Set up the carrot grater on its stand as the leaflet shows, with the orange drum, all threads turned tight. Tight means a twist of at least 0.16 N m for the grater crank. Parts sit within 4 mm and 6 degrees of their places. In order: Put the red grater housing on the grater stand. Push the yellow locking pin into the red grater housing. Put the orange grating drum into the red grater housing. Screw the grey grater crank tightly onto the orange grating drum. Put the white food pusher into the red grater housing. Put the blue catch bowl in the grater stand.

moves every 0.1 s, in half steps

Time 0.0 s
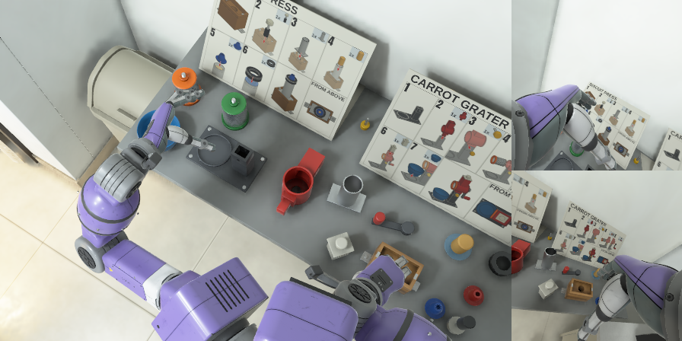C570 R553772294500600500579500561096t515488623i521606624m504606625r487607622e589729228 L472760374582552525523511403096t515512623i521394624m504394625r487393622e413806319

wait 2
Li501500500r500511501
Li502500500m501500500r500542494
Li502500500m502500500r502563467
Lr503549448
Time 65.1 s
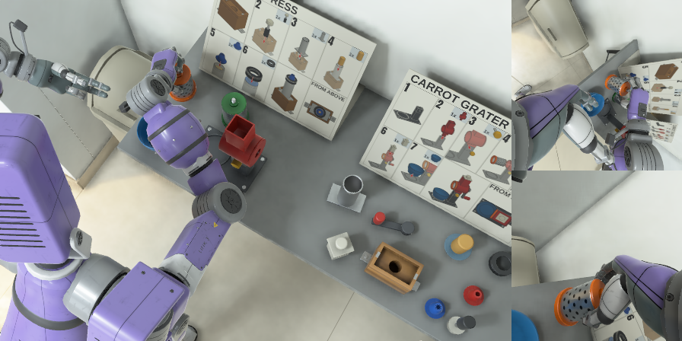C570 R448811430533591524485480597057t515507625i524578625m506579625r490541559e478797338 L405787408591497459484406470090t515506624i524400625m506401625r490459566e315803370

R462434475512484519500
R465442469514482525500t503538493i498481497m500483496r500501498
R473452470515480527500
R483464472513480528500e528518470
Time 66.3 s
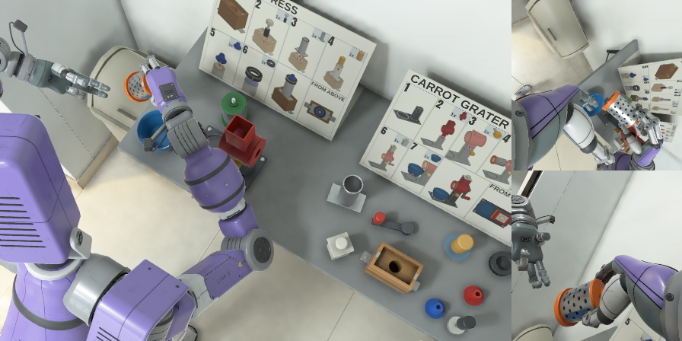C570 R438788412462574556482435574057t515507625i524578625m506579625r490543555e493811317 L405787408591497459484406470090t515506624i524400625m506401625r490460566e315803370

R500488472518492532500
R500490472518494532500
R498492471517498534500
R498496471515500534500
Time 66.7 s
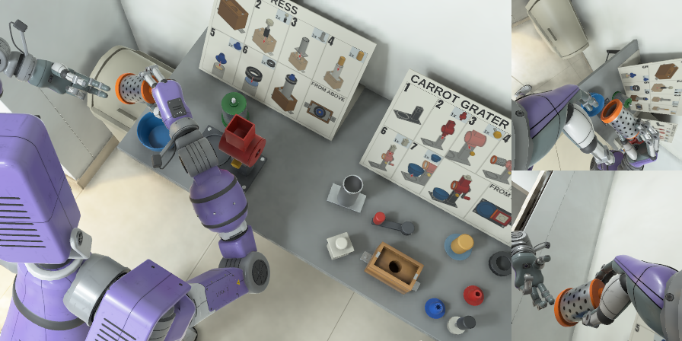C570 R437786406444554563498423564057t515507625i524578625m506579625r490543555e491820306 L405787408591497459484406470090t515506624i524400625m506401625r490460566e315803370

R498498471516500532500
R496500471515502534500
R495502468514506535500
R495502468513508533500
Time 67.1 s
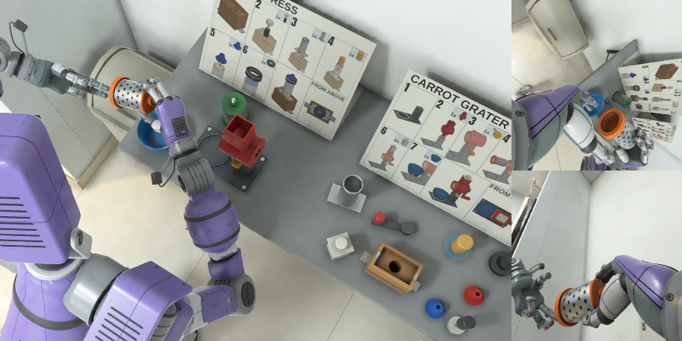C570 R436785399435531570520419555057t515507625i524578625m506579625r490543555e483829295 L405787408591497459484406470090t515506624i524400625m506401625r490460566e315803370

R494504470512508530500
R495504473510506525500
R497506480506504519500
R498502489504504512500
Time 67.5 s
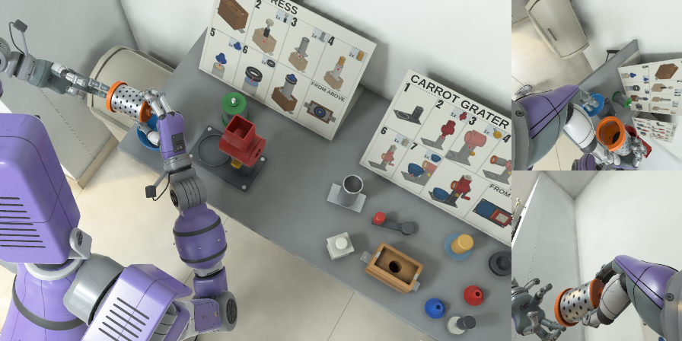C570 R435785394434515574536420548057t515507625i524578625m506579625r490543555e473836286 L405787408591497459484406470090t515506624i524400625m506401625r490459566e315803370

hold
Rt502538493
hold
hold
hold
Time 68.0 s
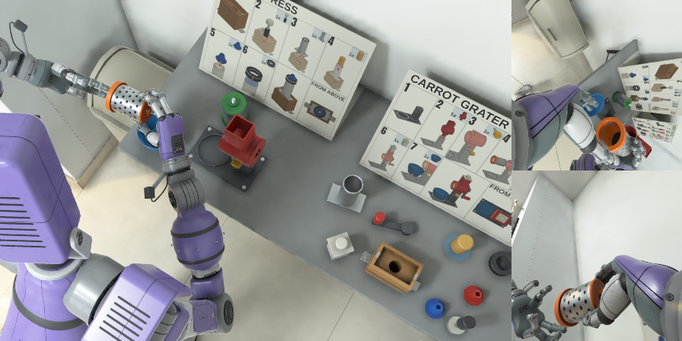C570 R435785394435514574537420548057t514507625i524578625m506579625r490543555e471837285 L405787408591497459484406470090t515506624i524400625m506401625r490459566e315803370

L510500495498502499500
L523500490498504499500
L536500484498506499500
L543500482499506497500e524508516
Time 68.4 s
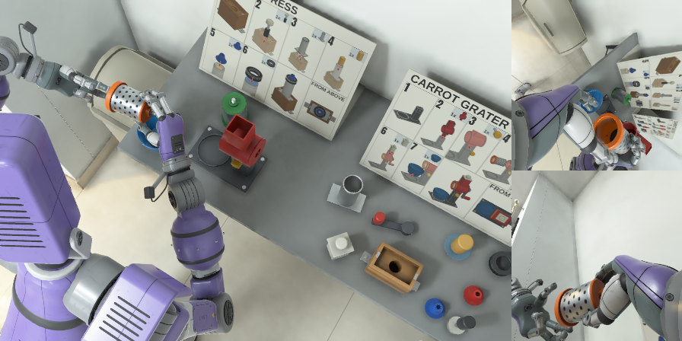C570 R435785394435514574537420548057t514507625i524578625m506579625r490543555e471837285 L411787405590496456482406472090t515506624i524400625m506401625r490460566e317803372

L541500483
L534500485500502500500
L521500489500502500500
L513498494
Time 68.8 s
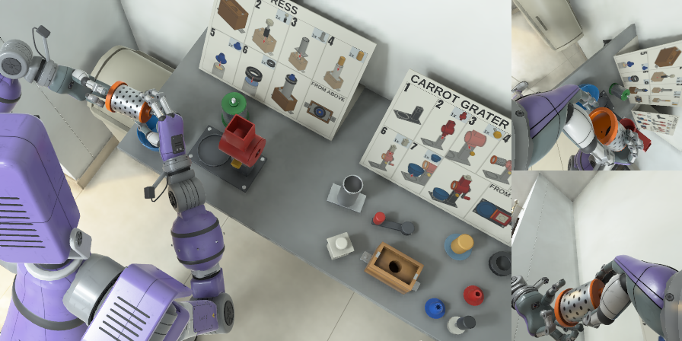C570 R435785394435514574537420548057t514507625i524578625m506579625r490543555e471836285 L417786402589495454481406472090t515506624i524400625m506401625r490460566e320804374

hold
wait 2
Lt500494500i500505500m500506500
hold
Lt500495500i500504500m500506500
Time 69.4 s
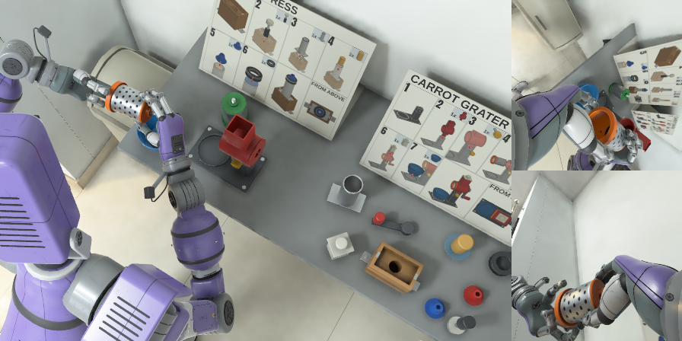C570 R435785394435514574537420548057t514507625i524578625m506579625r490543555e471836285 L417786402589495454481406472081t515501624i524405626m506405625r490460566e321804375

Lt500495500i500504500m500505500
Lt500495500i500504500m500505500
Lt500495500i500504500m500505500
Lt500495500i500504500m500501500
Lt500500501i500504500
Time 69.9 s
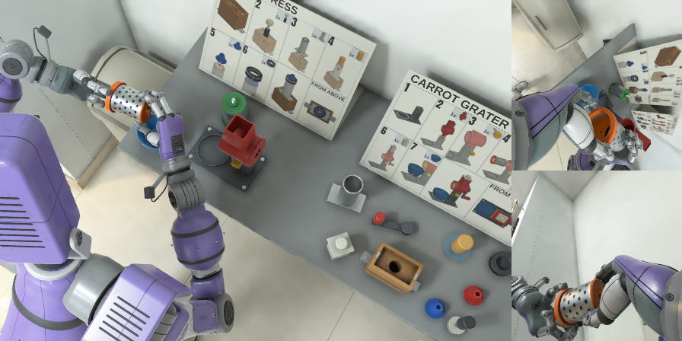C570 R435785394435514574537420548057t514507625i524578625m506579625r490543555e471836285 L417786402589495454481406472070t515496624i524410626m506410625r490460566e321804375

Lt500499500i500499500
Lt501485500i499505501m500508500r500500499
Lt502470497i499512500m500514499r500500497
Lt502462493i499519499m500519497
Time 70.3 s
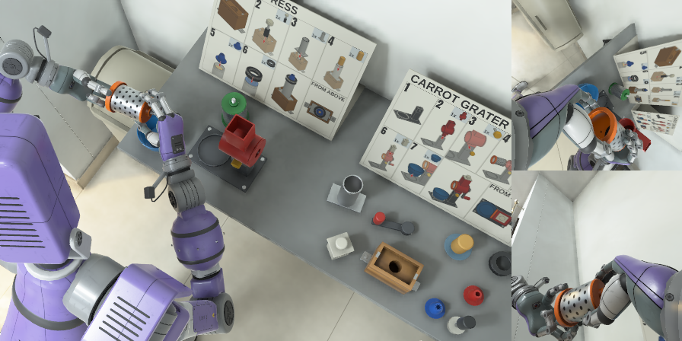C570 R435785394435514574537420548057t514507625i524578625m506579625r490543555e471836285 L417786402589495455481406472067t515493625i524411626m506411625r490459564e321804375

Lr500500497
Li498519498m499520496r500500497
hold
Li498519499r500500497
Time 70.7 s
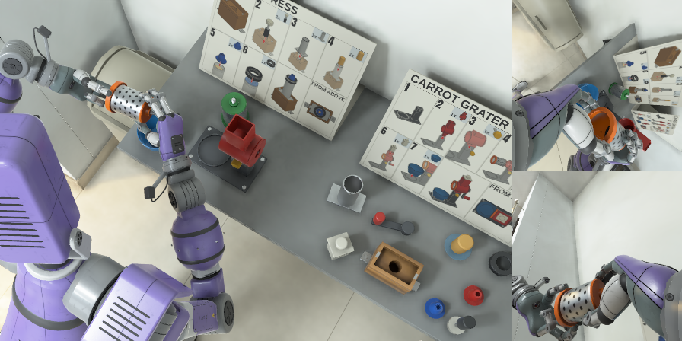C570 R435785394435514574537420548057t514507625i524578625m506579625r490543555e471836285 L417786402589495454481406472066t515493625i524412625m506411625r490459561e321804375

hold
Rt502520499i499490499m500491498 Li499518499m500519497r500499497
R501500498t501500500i500499500m500499500
Rt500499500i500501500m500501500
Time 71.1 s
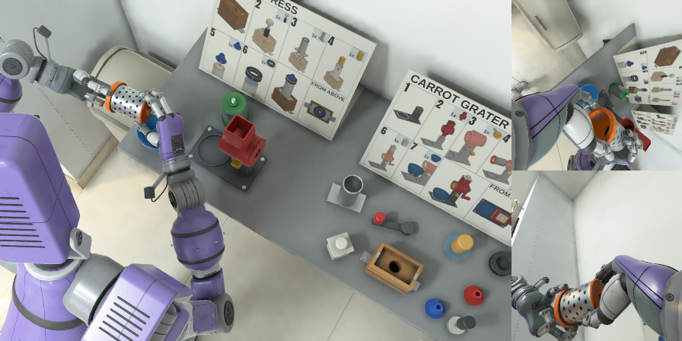C570 R435785394435514574537420548058t515505625i524578626m506579625r490543555e471836285 L417786402589495454481406472066t515493625i524412625m506411625r490459557e321804375

Rt500499500i500502500m500502500 Lr500499499
Rt500499500i500502500m500502500 L500500500
Rt500499500i500503500m500503500
R507500492t500494500i500512500m500511500r500499504
R518496481t500492500i500514500m500513500r500499505
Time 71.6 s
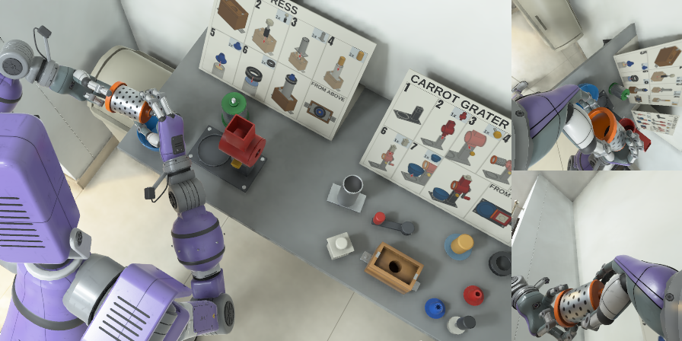C570 R435785393435514574537420548069t515501625i524584626m506585625r490542556e472836284 L417786402589495454481406472066t515492625i524412625m506411625r490458556e321804375

R534492466498500499500t500495500r500499505 L509504499
R552486449497500497500t500501500r500499506 L522510500497502503500
R569480443493502495500t500504500r500499505 L540518500492502505500
R583472446486504491500r500499504 L563528503487504506500
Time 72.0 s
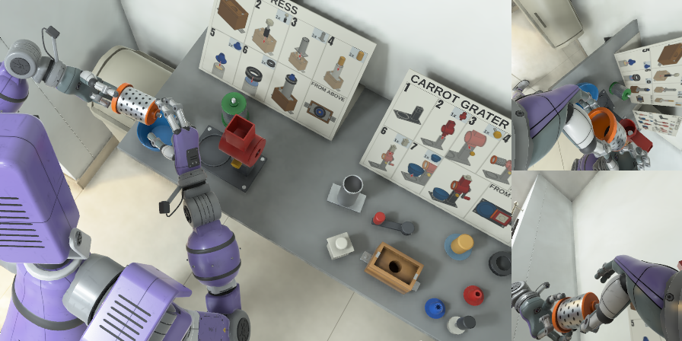C570 R446782383436517575536421550081t515498625i524595626m506594625r490541564e482833274 L422789402588496454483405475066t515492625i524412625m506411625r490458556e324804377

R588466454482506487500t500501500 L578534502486506510500
R592464460478506485500 L588536499482506513500
R596466466474508484500 L592534494482506514500
R599472471472510483500e584414459 L592528488481506516500
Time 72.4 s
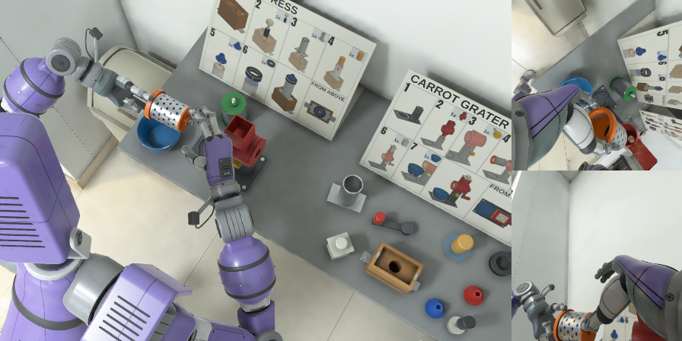C570 R467776374442537573530427561080t515499625i524595626m506594625r490540566e501819264 L441796402586497449490401489066t515492625i524412625m506411625r490458556e341807385

R598478473472510483500e573406455 L586520483484506515500
R601484476473510481500 L579516479485504511500
R601494481473512481500 L559508480490502509500
R601504483472512483500 L535504486
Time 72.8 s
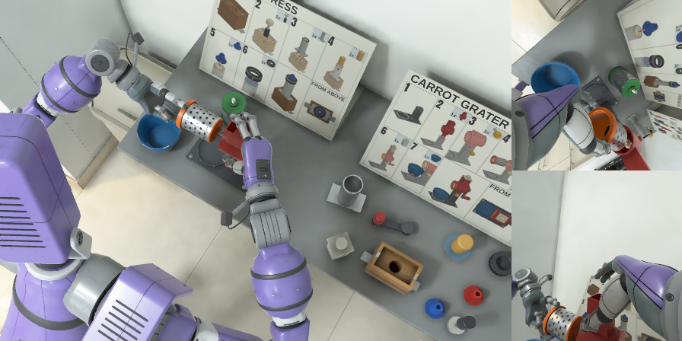C570 R489773368454559567527437573080t515499625i524595626m506594625r490540566e514798254 L458800397584500446500400500066t515492625i524412625m506411625r490458556e357807390

R601512483472512483500 L519500490
R601520483474512484500
R598530484473510486500
R598536484475510486500
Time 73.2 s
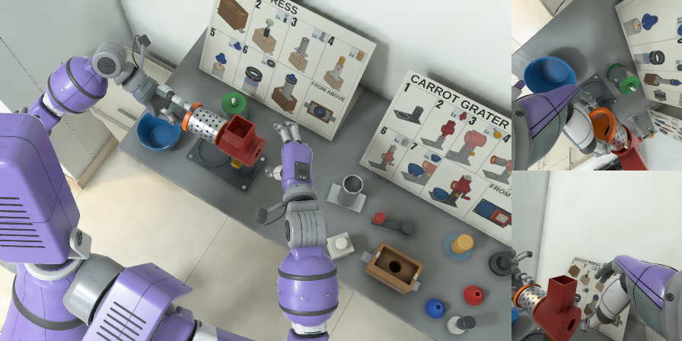C570 R512778364467576556526451583080t515499625i524595626m506594625r490540566e518786250 L460800396584500446500400500066t515492625i524412625m506411625r490458556e360807390

R594540484477512487500 Lt501464493m501519497r500499499
R594542484477512487500 L500500500
R590546483479510488500
R591548481478510490500
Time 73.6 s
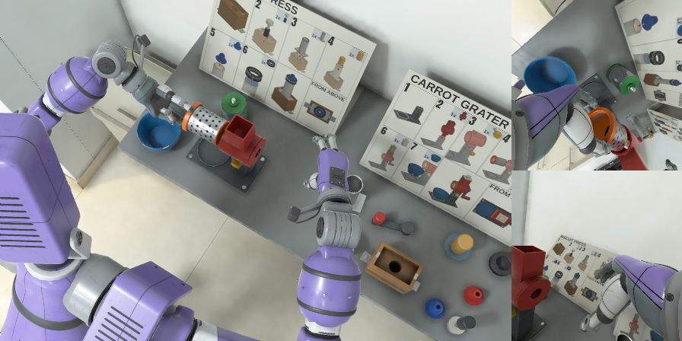C570 R533788360478587544529462588080t515499625i524595626m506594625r490540566e519783250 L460800396585500447500400500066t514492625i524412625m507411625r490457556e359807390

R591550479478510490500
R589550480480508490500
R590552478480510490500
R588550478480510490500
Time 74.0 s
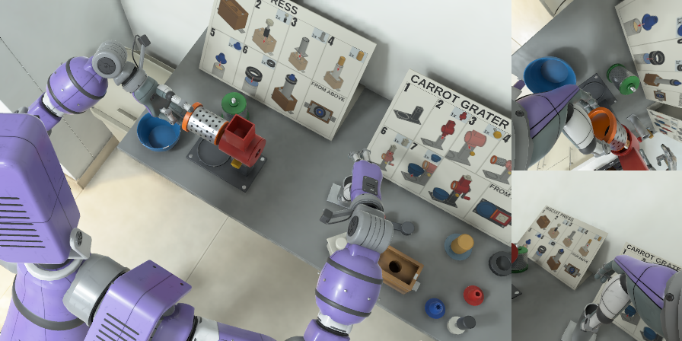C570 R553799355487594531533474591080t515499625i524595626m506594625r490540566e520784255 L460800396585500447500400500066t514492625i524412625m507411625r490457555e360807390

R587550475482510491500
R585552473481508493500
R585552468479508492500
R583550467479510492500
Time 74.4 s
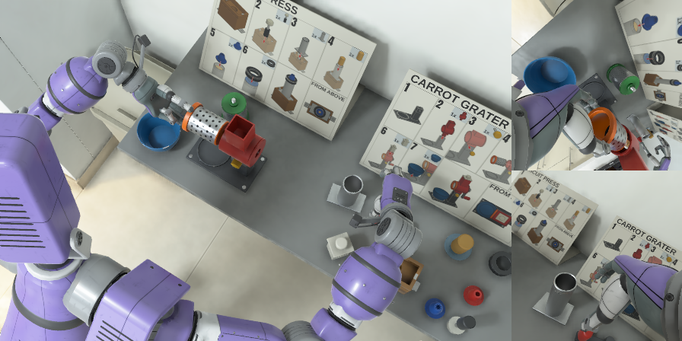C570 R573811348493598518538486592080t515499625i524595626m506594625r490540566e521785263 L460800396585500447500400500066t514492625i524412625m507411625r490457555e360807390

R581550462479510492500 Lt503464493
R574546458479510492500
R559538463483508494500
R539528472487506495500
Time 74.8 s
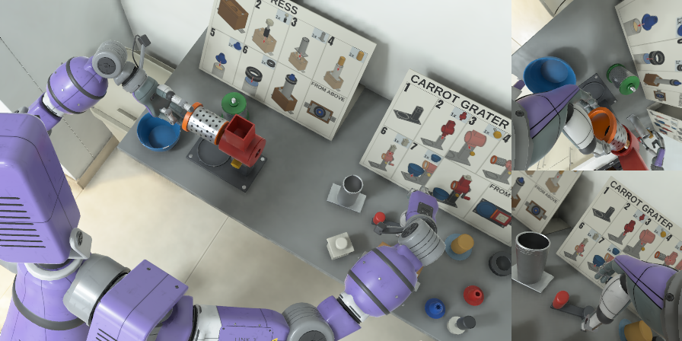C570 R588821339498600504543497590080t515499625i524595626m506594625r490540566e522785271 L460800396585500447500400499066t514492624i524412625m507411625r490457555e360807390

R522516481
R509506493497502497500
hold
Lt504464493i497519499
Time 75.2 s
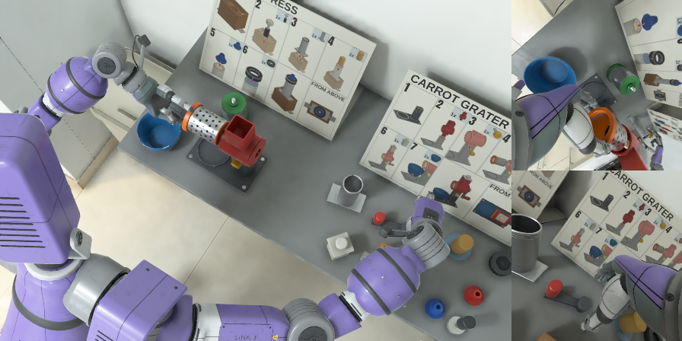C570 R592823336500600500545500589080t515499625i524595626m506594625r490540566e523784272 L460800396584500447500400500066t514492624i524412625m507411625r490457555e360807390

hold
hold
Rt500504500i500495500m500494500 L504500500498500499500
Rt500510500i500490500m500489500 L510498497498502499500
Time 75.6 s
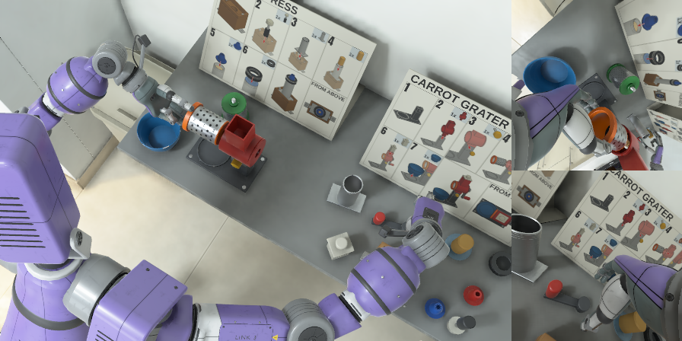C570 R592823336500600500545500589078t515500625i524593626m506593625r490540566e523784272 L460800396584500446500400500066t516492625i523411626m507411625r490457555e360807390

Rt500511500i500489500m500488500 L513498494499502497500
R500502500t500510500i500489500m500489500 L516500491
R500512500t500509500i500496500m500495500 L517500489
R500524500t500502500i500495500m500496500 L517498489
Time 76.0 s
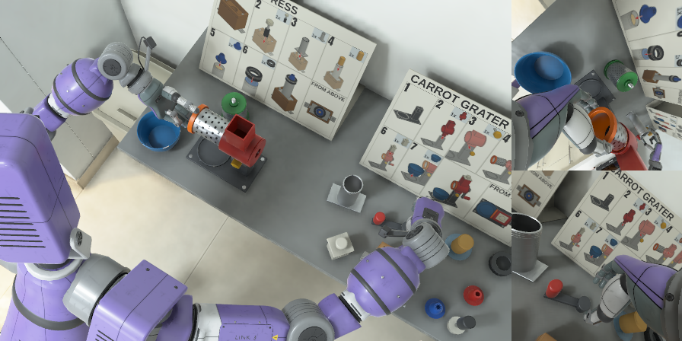C570 R592824336500600500545500589052t515513625i524580626m506579625r490540566e522785272 L464800394584499446499400501066t516492625i523411626m507411625r490457555e363808390

R500538500t500502500 L525500484500502500500
R500546500t500501500i500498500 L539500476
R501544498t501512498i499494499m500494499r500500498 L547500471
R501536498t500501500i500499500m500499500r500500501 L550500470
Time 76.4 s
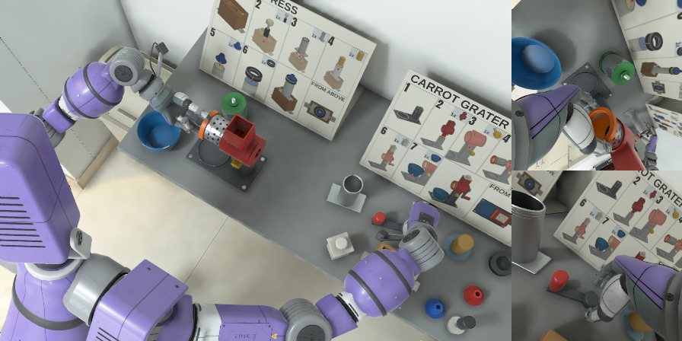C570 R592833336500600500545500589044t515517624i523577625m506576625r490540565e521788273 L471800390583499445499400500066t516492625i523411626m507411625r490457555e369808389

R500524500t500499500i500501500m500501500r500500501 L544500474
R500514500 L534500479
L520498486t501464493i499519499m499519497
Rm500501500 L509500493
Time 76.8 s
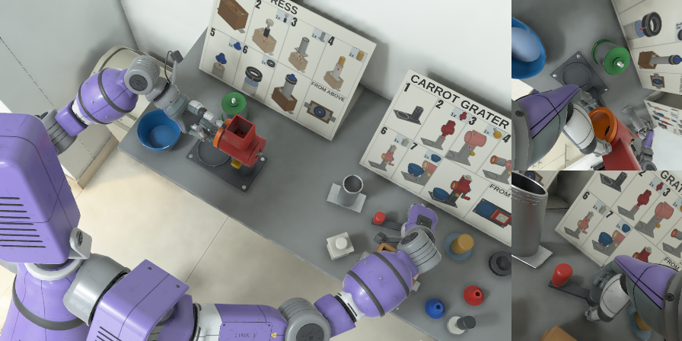C570 R592837336500600500545500589045t515517624i524577625m506577625r490540566e521789274 L479800385583499445499400500066t516492625i524411626m506411625r490457555e375808388

L503500497
R500500500
hold
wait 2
Rt500505500i500495500m500495500
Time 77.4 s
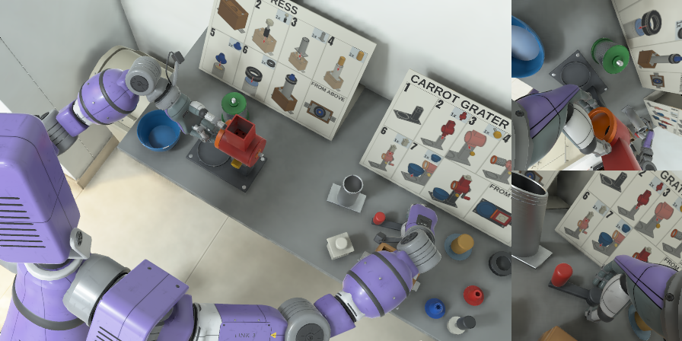C570 R592837336500600500545500589045t515517624i524577625m506577625r490540566e521789274 L479800384584499445499400500066t516492625i524411626m506411625r490457555e376808388

hold
Rt500505500i500495500m500495500
Rt500504500i500495500m500495500
Rt500504500i500495500m500495500
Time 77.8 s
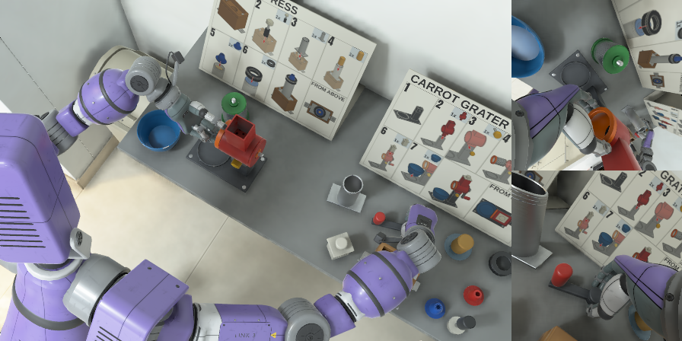C570 R592837336500600500545500589032t515523624i524570626m506570625r490540566e521789274 L479800384584499445499400500066t516492625i524411626m506411625r490457555e376808388

Rt500504500i500495500m500495500
Rt500504500i500495500m500495500
Rt500505500i500495500m500495500
Rt500500499i500497500m500501500
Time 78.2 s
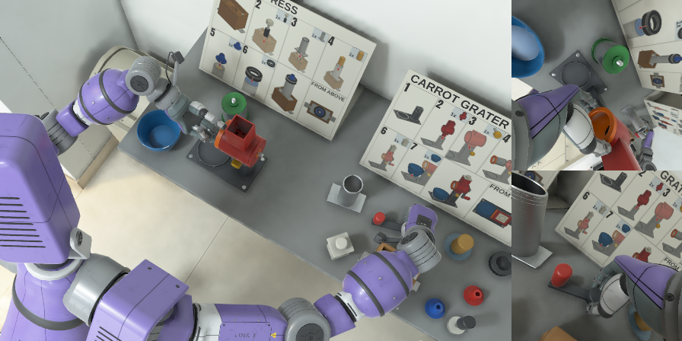C570 R592837336500600500545500589026t515525625i524565626m506566626r490540566e521789274 L479800384584499445499400500066t516492625i524411626m506411625r490457555e376808388

Rt501509498i500496499m500497499r500500499 Lt500464493m501519497
Rt501518495i499493498m500493497r500500497
Rm500492497
R500490500t501517496i499492498m499491497r500500497
